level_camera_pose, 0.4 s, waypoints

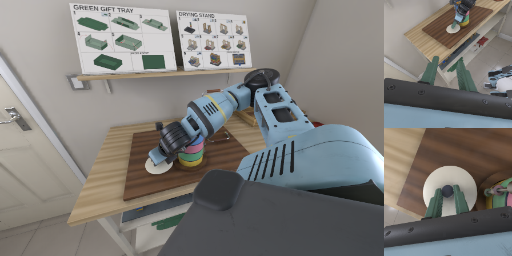R -135 391 379, -42 82 38, 67 -1 75, 22. L -356 125 -87, 30 49 82, 77 39 -51, 36. Base. Head -56 32. Camera 484, 0 53 85, 100 0 0
R466598345458582538567499575022 L411531228530549582577539449036 B500500500 E500500

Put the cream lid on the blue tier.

R468561345453582533558500582000
